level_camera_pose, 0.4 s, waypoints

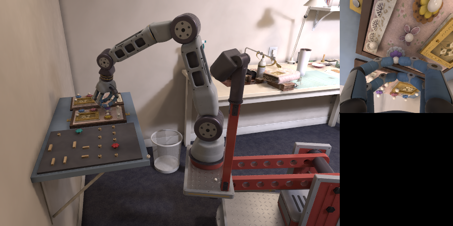R -324 527 1164, -19 97 18, -72 -1 -69, 8, tips 19 -12 131, 18 12 131, -18 8 129, -18 -7 129. Base. Camera 1382, 0 44 90, 100 0 0
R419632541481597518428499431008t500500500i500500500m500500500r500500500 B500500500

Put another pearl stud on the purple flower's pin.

R419633541481597518428499431000t500503498i500495498
